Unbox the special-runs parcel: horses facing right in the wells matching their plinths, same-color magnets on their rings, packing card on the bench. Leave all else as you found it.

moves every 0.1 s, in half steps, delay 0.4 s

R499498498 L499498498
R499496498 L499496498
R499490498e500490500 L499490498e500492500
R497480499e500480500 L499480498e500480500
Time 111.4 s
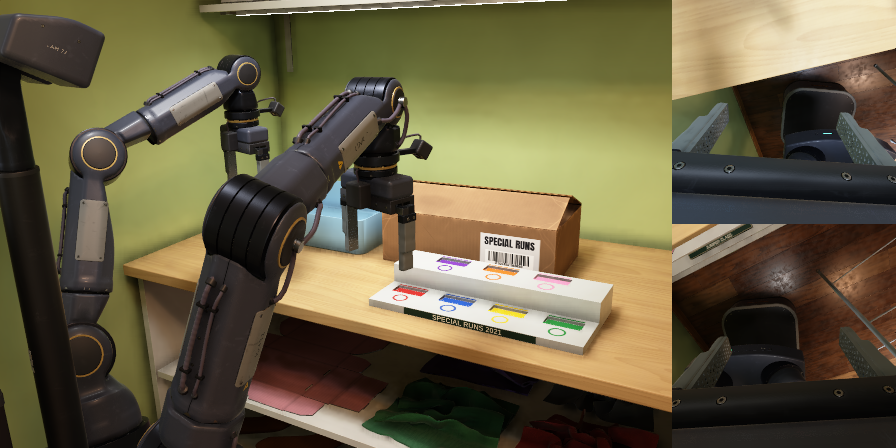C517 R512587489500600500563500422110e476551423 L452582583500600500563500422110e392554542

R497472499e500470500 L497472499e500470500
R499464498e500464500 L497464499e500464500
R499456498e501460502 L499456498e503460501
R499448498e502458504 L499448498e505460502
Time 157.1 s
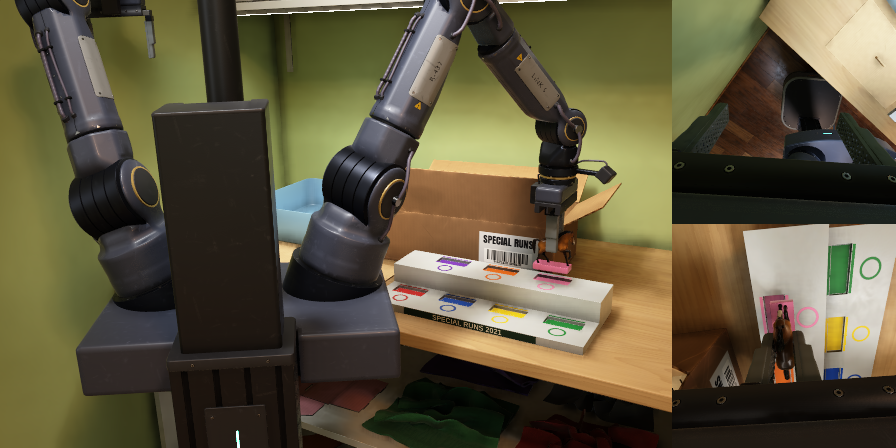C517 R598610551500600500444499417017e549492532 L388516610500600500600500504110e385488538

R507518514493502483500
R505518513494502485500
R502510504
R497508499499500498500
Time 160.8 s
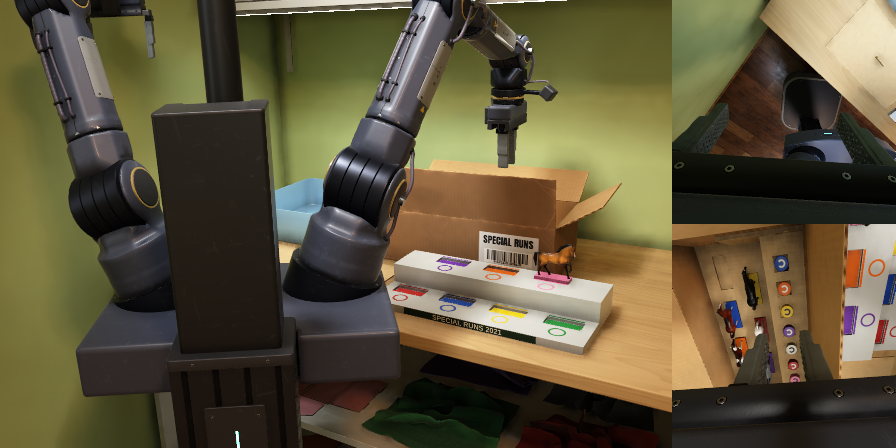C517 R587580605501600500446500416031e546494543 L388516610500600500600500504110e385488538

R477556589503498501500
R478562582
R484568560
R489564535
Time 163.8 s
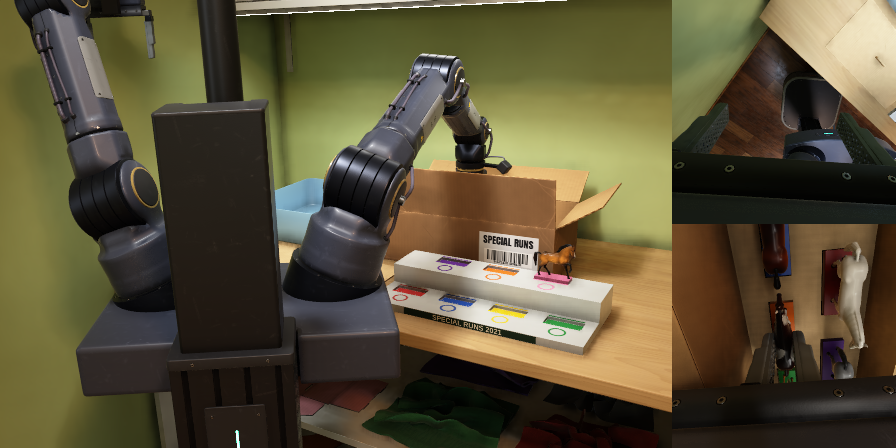C517 R577625645500600499448500414017e547530582 L388516610500600500600500504110e385488538

R500390482
R499390471
R498394458
R498406440
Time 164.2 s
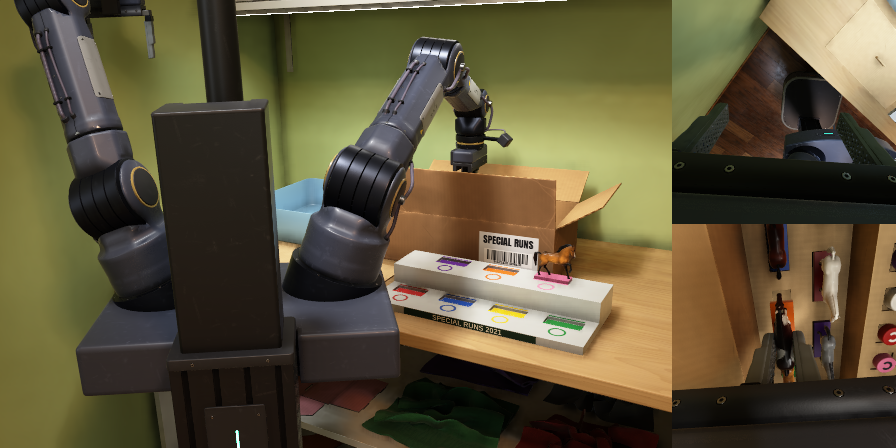C517 R577607645500600500449500414017e547523578 L388516610500600500600500504110e385488538

R498416427501502502500
R499432412
R499444403498502501500
R498458397498502501500
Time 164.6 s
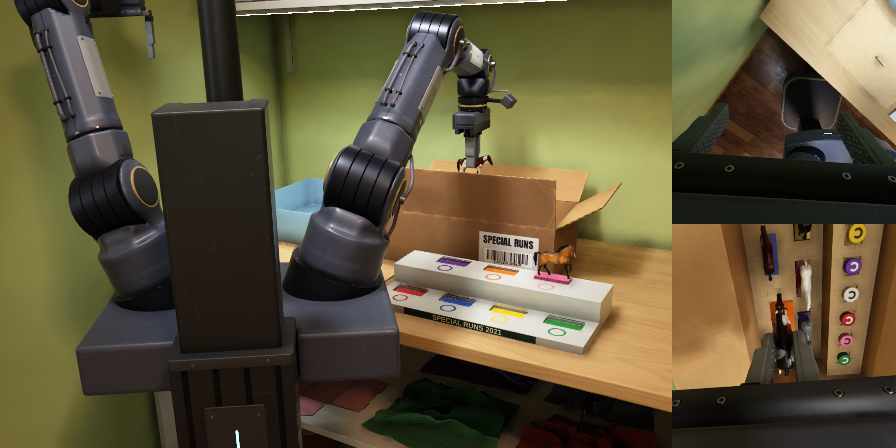C517 R577583636501600500448500414017e544507566 L388516610500600500600500504110e385488538

R499468394500502500500
R499478390500502500500
R499484387
R499492386498502501500
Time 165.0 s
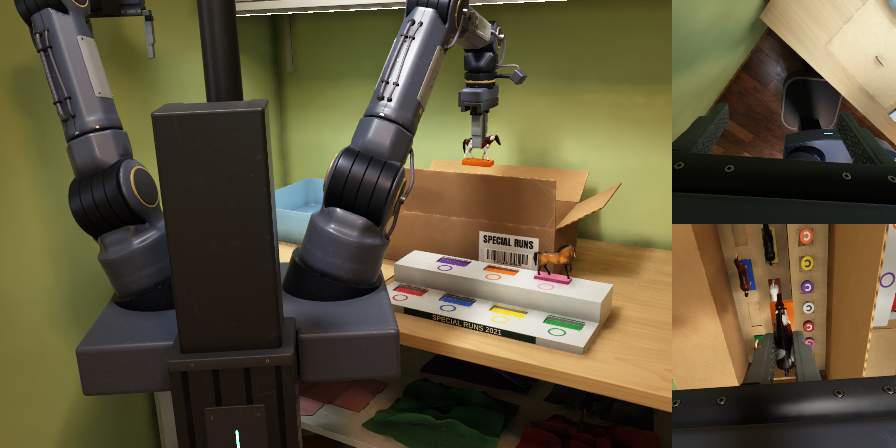C517 R577571619500600500447500415017e543497552 L388516610500600500600500504110e385488538

R499498387498504501500
R499506399
R498516411
R498540424
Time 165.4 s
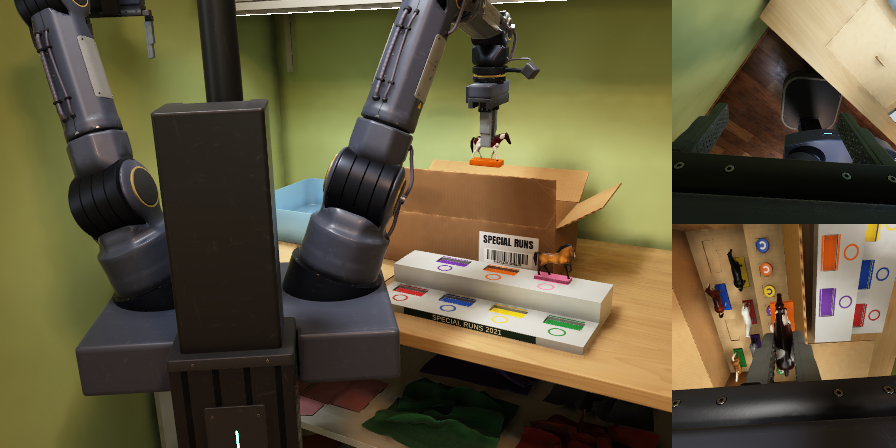C517 R577567593500600500446500416017e540487526 L388516610500600500600500504110e385488538

R500564439500502500500
R499586455
R501600468
R500608479
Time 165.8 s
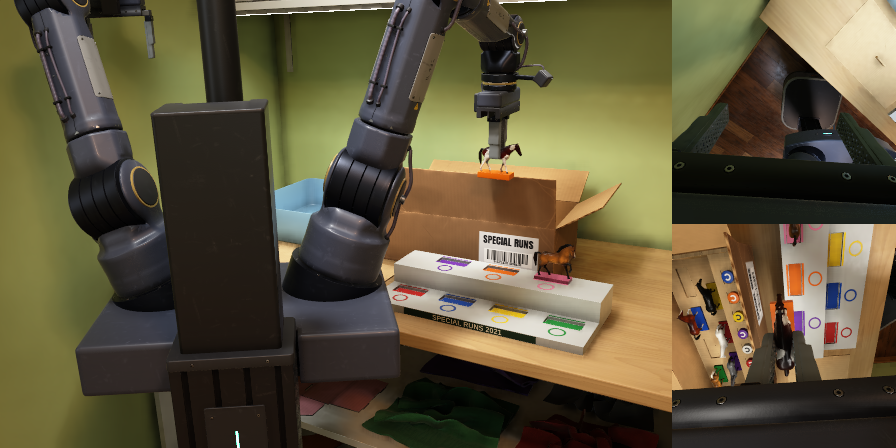C517 R577570575500600500445500417017e537485514 L388516610500600500600500504110e385488538

R499604489
R499598494
R500582496
R500546496
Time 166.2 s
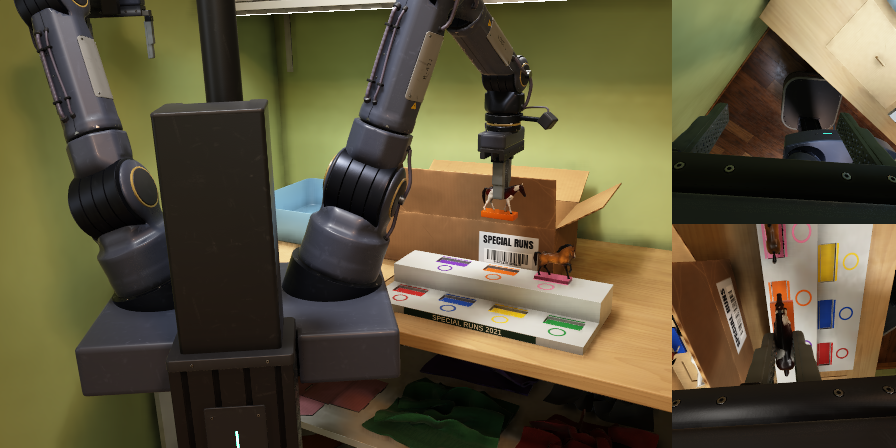C517 R577589567499600500444500417017e537485515 L388516610500600500600500504110e385488538

R498514496
hold
hold
R505506509494502492500
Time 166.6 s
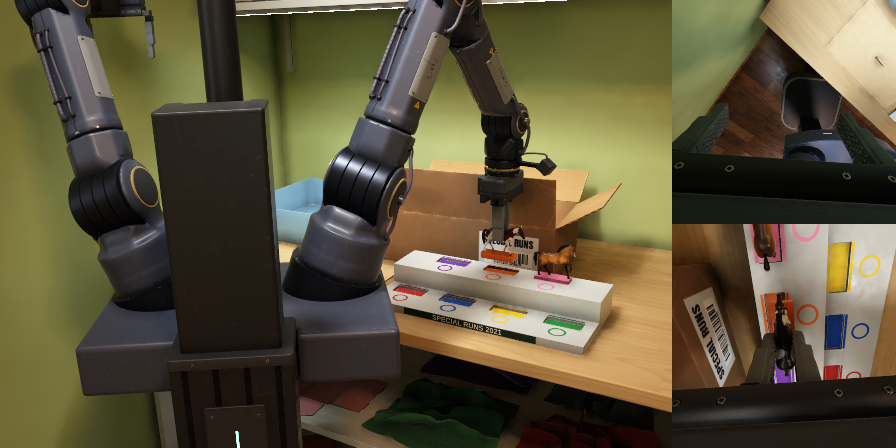C517 R577609566499600500444499417017e543489529 L388516610500600500600500504110e385488538

R511516517490502485500
R507518514491500487500
R502512504495500491500
R498508496
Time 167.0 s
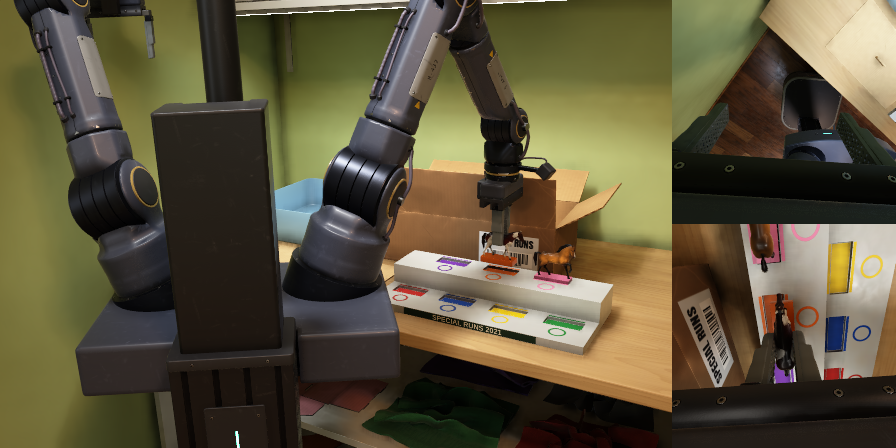C517 R577610566500600500444500417017e543489531 L388516610500600500600500504110e385488538

R496508497500500500500
R497506499502500504500
R498504501503500505500
R501506497506500508500
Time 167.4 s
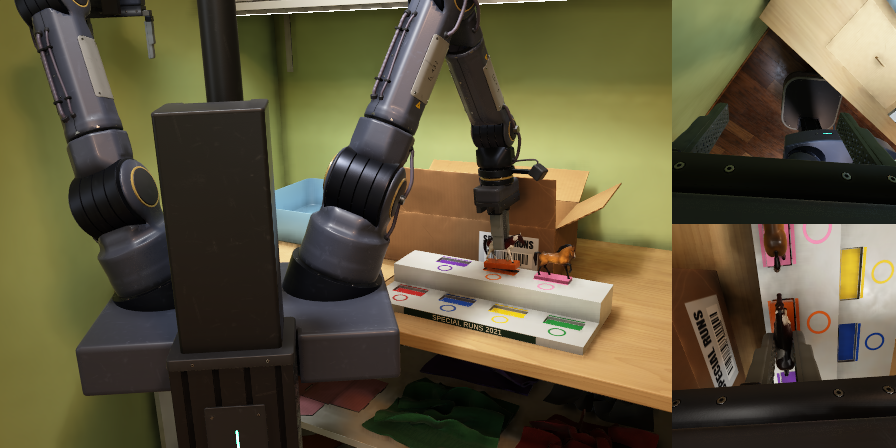C517 R578613568508599494443500418017e544491537 L388516610500600500600500504110e385488538

R503508496508500511500
R503504496506500508500
hold
R499500498
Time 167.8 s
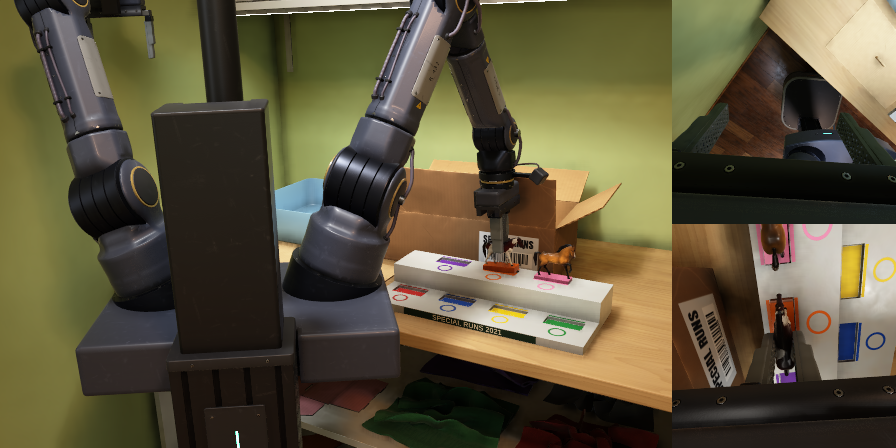C517 R578615568506600495444499417017e544492538 L388516610500600500600500504110e385488538

hold
R499500498500500500514
hold
hold
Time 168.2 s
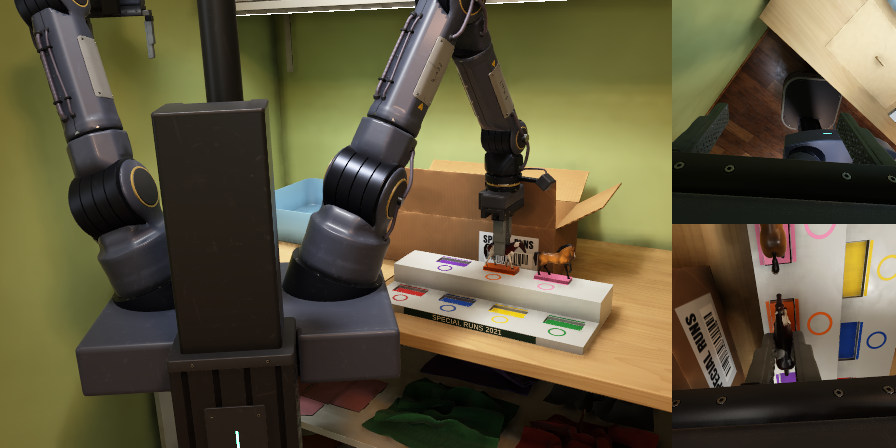C517 R578616568501600499444500417017e547492537 L388516610500600500600500504110e385488538

hold
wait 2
R499492498
R499462498
R500426500
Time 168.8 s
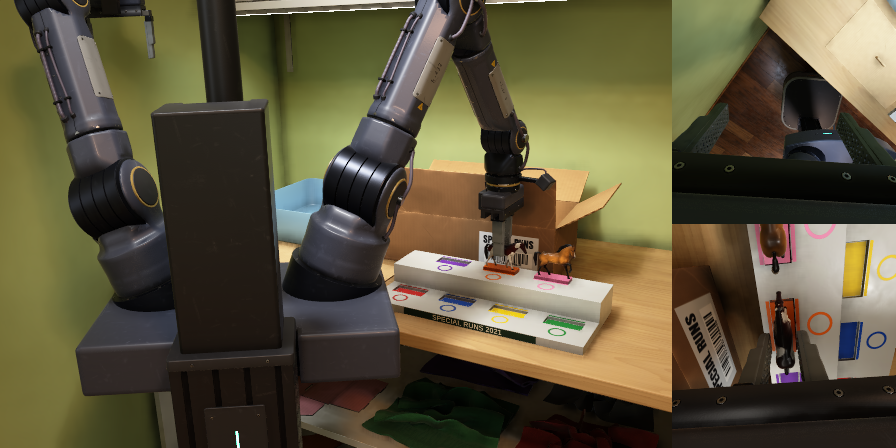C517 R578616568501600499444499417031e547492538 L388516610500600500600500504110e385488538

R498402501500496500500
R497392506500488500500
R493392517500474500500
R491396530500460500500
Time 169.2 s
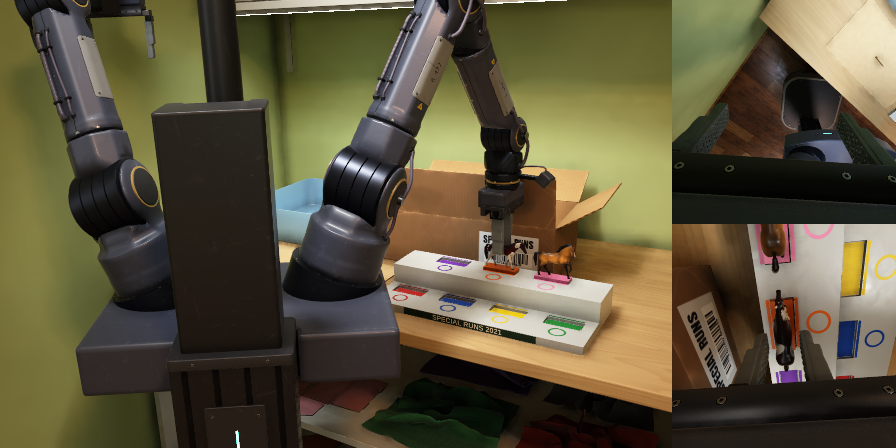C517 R578611568501600499444499417031e544490532 L388516610500600500600500504110e385488538

R488412545500442500500
R483432554500430500500
R482454559499422503500
R481474558499422503500
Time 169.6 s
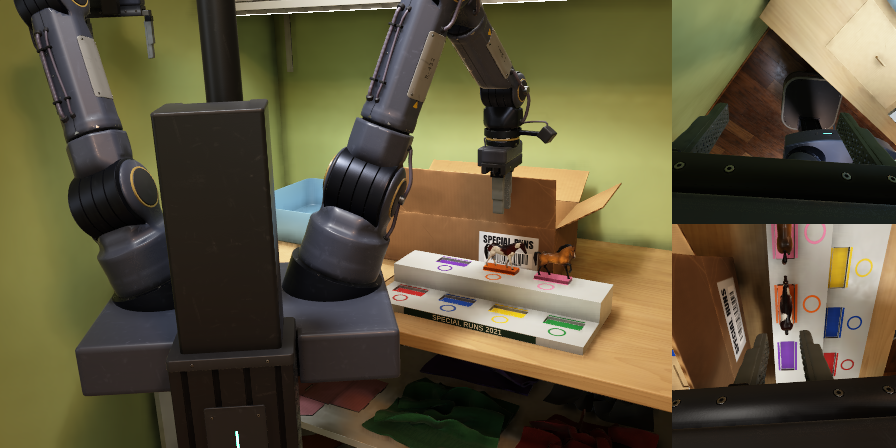C517 R577588571502600499455500411031e538486518 L388516610500600500600500504110e385488538

R482488557500424500500
R482496557500424500500
R482506557500424500500
R482512557501424502500
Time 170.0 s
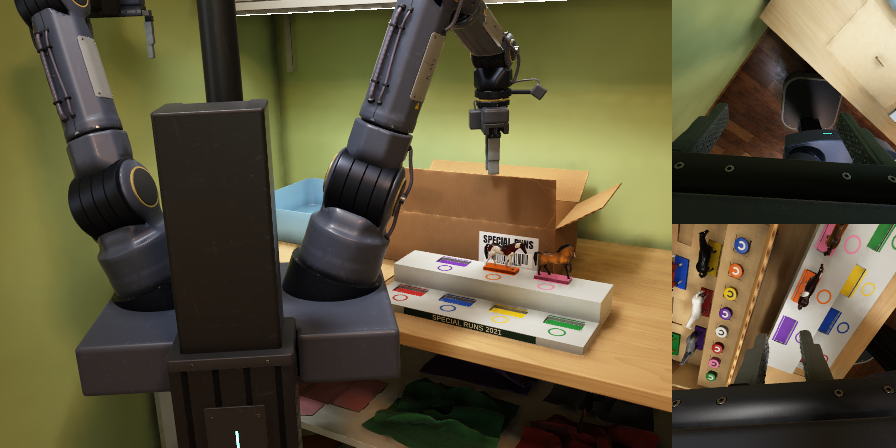C517 R574576583501600500505499400031e539486521 L388516610500600500600500504110e385488538

R482516557501424502500
R482518557500424500500
R482522557502422499500
R482524557502422499500
